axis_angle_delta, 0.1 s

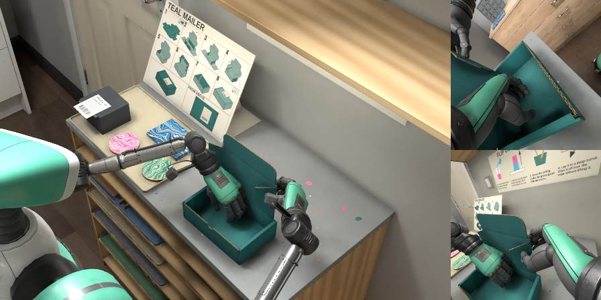R 621 -65 981, -2 79 -61, 95 21 24, 11, tips 14 40 120, 21 65 123, 4 67 123, -12 70 121, -28 72 109. L 573 51 838, 9 -1 -100, -4 100 -1, 36, tips 15 -21 125, 21 -72 126, 4 -72 125, -13 -73 121, -28 -75 109. Base. Camera -103 -717 2083, 47 53 -70, 75 -66 1

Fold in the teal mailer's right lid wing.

right position: 0.6 1.1 -0.3; rotation: 0.61 0.65 -0.44 6.1; gripper: 0.0; thumb: 0.3 1.3 -0.5; index: 0.0 -1.2 -0.3; middle: 0.0 -0.5 -0.1; ring: 0.0 -0.5 0.0; little: 0.0 -0.5 0.0
left position: -0.1 0.2 -1.2; rotation: 0.35 0.84 -0.41 0.6; gripper: 3.7; thumb: 0.0 0.0 0.0; index: 0.0 0.0 0.0; middle: 0.0 0.0 0.0; ring: 0.0 0.0 0.0; little: 0.0 0.0 0.0
